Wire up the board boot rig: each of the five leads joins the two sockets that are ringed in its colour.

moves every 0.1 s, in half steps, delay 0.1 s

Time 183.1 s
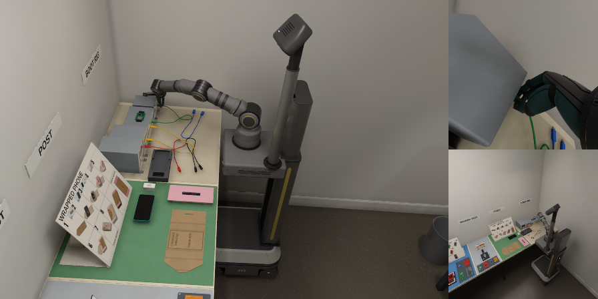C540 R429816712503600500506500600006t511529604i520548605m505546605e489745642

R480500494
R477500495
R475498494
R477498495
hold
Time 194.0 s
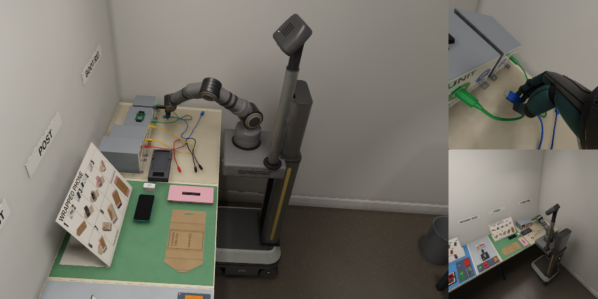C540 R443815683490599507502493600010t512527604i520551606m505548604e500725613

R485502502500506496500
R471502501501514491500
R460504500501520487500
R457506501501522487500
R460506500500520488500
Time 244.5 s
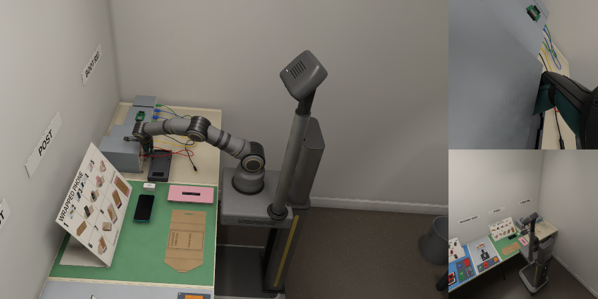C540 R427816602500599483523517596005t510529605i521545606m505547605e489736554

R477500495
R475500494
R474500493
R475500494
hold
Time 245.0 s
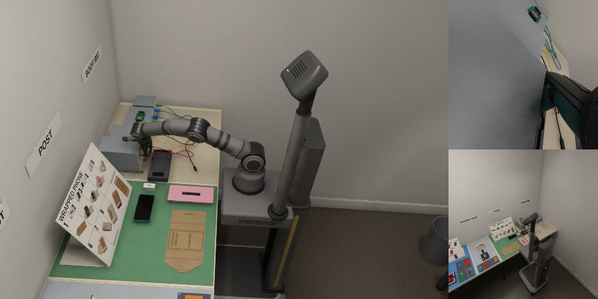C540 R426816602501599483524516596005t508530604i521546606m505549606e488738554

R489500498
R498500499
R503500499
R504498500
Rt505517494m500491496
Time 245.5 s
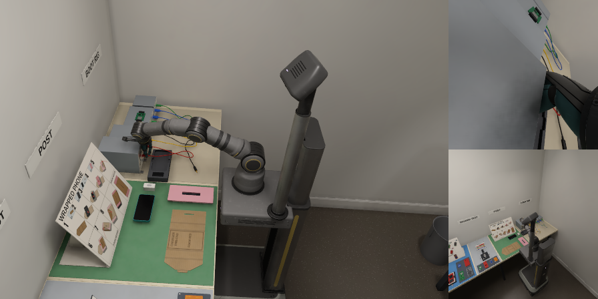C540 R426816602499598483523517596005t509529604i522546606m505548606e489736554

R503500499
hold
Rt503515495i496490497m499492497
Rt502513496i497491497m499494497
R502500501
Rm499493497
Rt501507498i498495499m500497499
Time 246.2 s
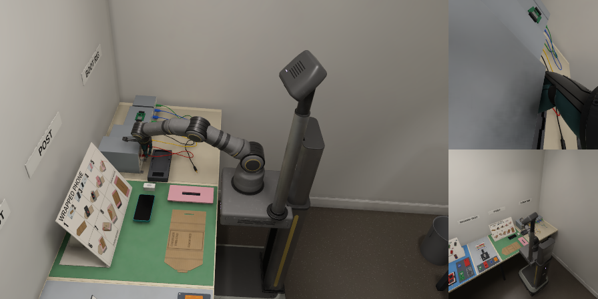C540 R426816602500598483523517596005t510529605i522546606m505548606e489736554

Rt500501500i499500500m500500501
Rt500499500i499501500m500501500
Rt500499500i500502500m500502500
Rt500499499i500505500m500503499
Rt500498500i500505500m500503500
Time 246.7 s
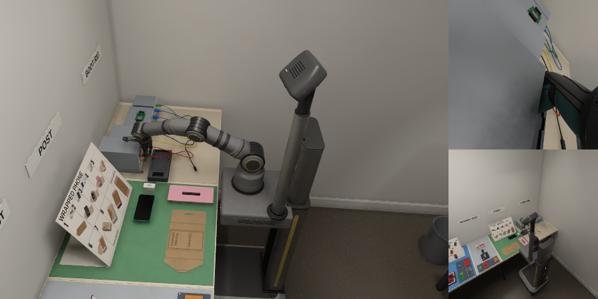C540 R427816602500598483523517596010t510526605i521547607m505550606e489736554

Rt501493500i500509498m500508500
Rt502492500i500514497m500508500
Rt502495500i500512498
Rt502499500i500506500
hold
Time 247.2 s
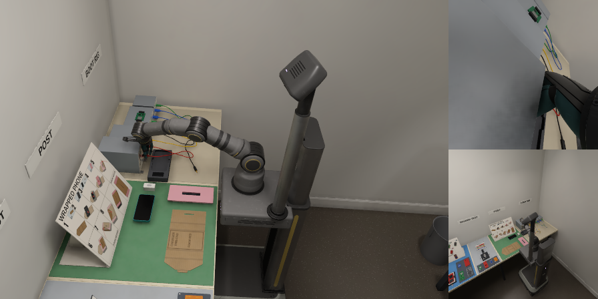C540 R427816602500598483523517596027t512520605i520560606m505559606e489736554

Ri500498500
R503490499
R509476501
R521460501501502506500
R535452501503502511500
R543452499503504514500
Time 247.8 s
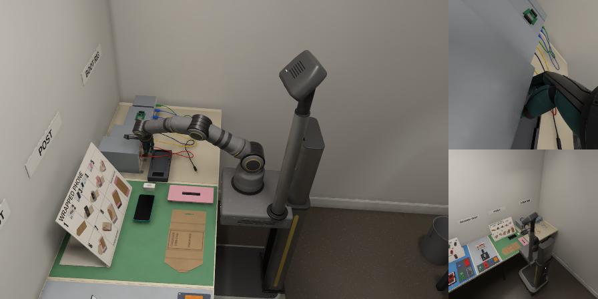C540 R430811602497599483523517596026t513520605i521559605m505559606e493729552

R542460498503502514500
R529472499
R514486500501500506500
hold
hold
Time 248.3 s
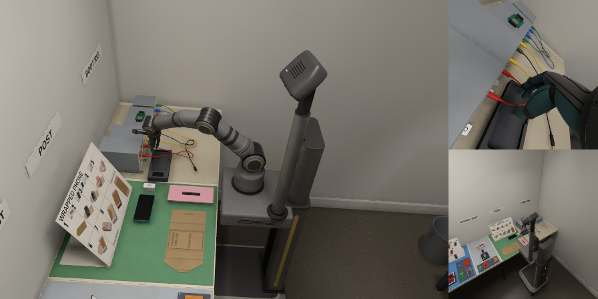C540 R435805601490598485522517596026t513520605i521559605m505559606e499721549

hold
R513502501490498501500t500499500i499501500m500501500
R527504503479492503500
R540506504473480505500i500501500
R547506504475466503500
R547506501481448500500
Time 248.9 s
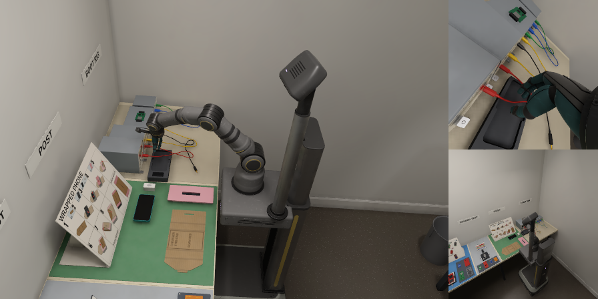C540 R440806601490596473515528595028t512519605i520559605m505560606e504716554

R542502501489436498500
R540500500497428498500
R539500498499426497500
R539500498501426498500
R539500498501426498500
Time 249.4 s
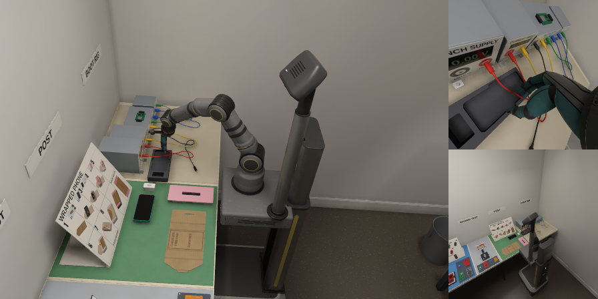C540 R451807601509594467464534587028t512519605i520560605m505560606e514710560

R539500498501426498500
R540500497501426498500
R538500496501426498500
R538498496501426498500
R538500496501426498500
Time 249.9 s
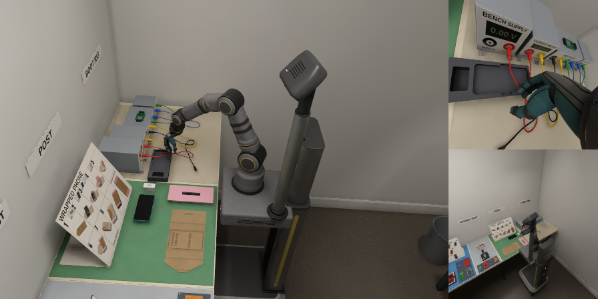C540 R459807601524594477426534558028t512519605i520560605m505560606e523706565

R540500497501426498500
R540500497501426498500
R540500497501426498500
R541500495501426498500
R543502496502426501500
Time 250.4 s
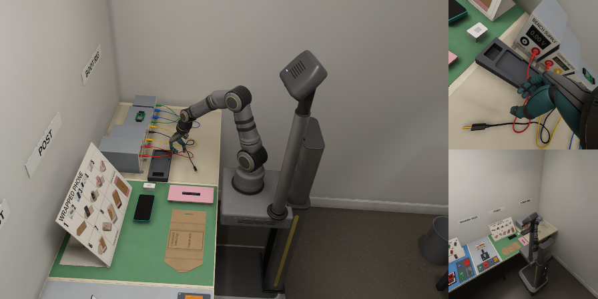C540 R470807600534594497406534505028t512519605i520560605m505560606e529705568

R547510497500430512500
R552522497497438524500
R553534498491454537500
R548540499487470544500
R537536502487482539500
